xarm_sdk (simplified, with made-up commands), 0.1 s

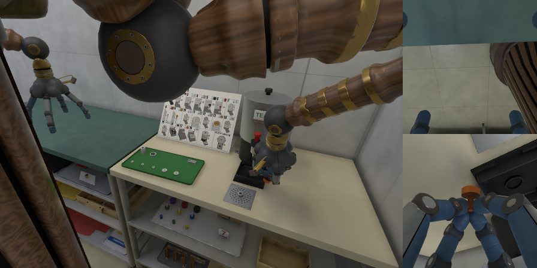R 501 -423 78, 40 -5 -92, 87 33 36, 3, tips 0 -15 178, 17 1 177, 2 8 177, -9 -2 178. L 354 475 189, 1 0 -100, 68 -74 0, 195, tips 0 110 179, 110 0 179, 0 -110 179, -110 0 179. Base. Camera -147 -403 548, 82 34 -46, 39 -92 2
right.set_servo_cartesian([500.8, -422.6, 78.4, 158.5, 10.2, 106.8])
right.set_gripper_position(13)
right.move_thumb(0.0, -14.8, 177.7)
right.move_index(16.5, 1.1, 177.4)
right.move_middle(2.2, 7.7, 177.5)
right.move_ring(-9.1, -1.8, 178.2)
left.set_servo_cartesian([354.0, 474.7, 188.8, 179.8, -0.5, 42.6])
left.set_gripper_position(850)
left.move_thumb(0.0, 109.8, 178.8)
left.move_index(109.8, 0.0, 178.8)
left.move_middle(0.0, -109.8, 178.8)
left.move_ring(-109.8, 0.0, 178.8)
base.move(0.0, 0.0, 0.0)

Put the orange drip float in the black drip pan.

right.set_servo_cartesian([513.7, -399.0, 76.6, 150.3, 12.5, 119.0])
right.set_gripper_position(0)
right.move_thumb(0.0, -9.1, 174.7)
right.move_index(7.5, -1.7, 172.4)
right.move_middle(0.0, -2.3, 171.2)
right.move_ring(1.6, 0.3, 172.1)
left.set_servo_cartesian([354.2, 474.0, 188.8, 179.8, -0.5, 42.6])
base.move(0.2, 0.0, 0.0)
